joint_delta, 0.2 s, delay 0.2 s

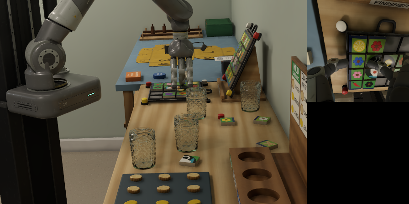R joints -59 33 14 98 -32 63 120, 272 509 27, 5 -7 -100, 54 -84 9, 49, tips 0 -37 158, 30 124 157, 0 35 160, -30 124 158. Torso joints 687. Base. Camera 1367 -1140 563, -58 76 -30, 81 59 -6

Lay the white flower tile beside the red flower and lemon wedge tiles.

R511459500486497560457499t500500501i500500500m500499500r500501499 B500500500
